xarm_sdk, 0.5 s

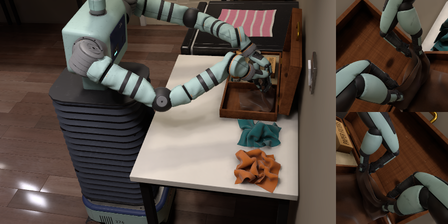R 684 -45 113, 17 9 -98, 87 45 19, 0, tips 13 35 105, 18 46 106, 2 40 104. L 686 37 106, 18 -7 -98, -90 38 -19, 0, tips 14 -31 106, 18 -43 106, 3 -41 106. Base. Camera 702 -1385 1087, -23 75 -62, 97 22 -10
right.set_servo_cartesian([684.2, -45.1, 113.4, 169.0, 0.0, 117.0])
right.set_gripper_position(0)
right.move_thumb(13.4, 34.7, 105.2)
right.move_index(17.8, 45.6, 106.4)
right.move_middle(2.5, 40.1, 104.4)
left.set_servo_cartesian([685.5, 36.8, 105.8, -168.9, 0.3, -112.8])
left.set_gripper_position(0)
left.move_thumb(13.6, -31.3, 105.9)
left.move_index(18.3, -43.0, 105.8)
left.move_middle(3.3, -41.1, 105.7)
base.move(0.0, 0.0, 0.0)

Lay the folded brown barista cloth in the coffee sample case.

right.set_servo_cartesian([653.4, -44.0, 93.5, 164.0, -0.1, 117.0])
right.move_thumb(17.4, 67.8, 86.7)
right.move_index(15.8, 22.1, 94.2)
right.move_middle(4.4, 31.8, 99.4)
left.set_servo_cartesian([656.8, 38.7, 87.5, -164.3, -0.2, -113.1])
left.move_thumb(17.1, -67.5, 86.8)
left.move_index(14.8, -19.9, 94.0)
left.move_middle(4.9, -30.4, 99.0)
base.move(0.1, -0.1, 0.0)
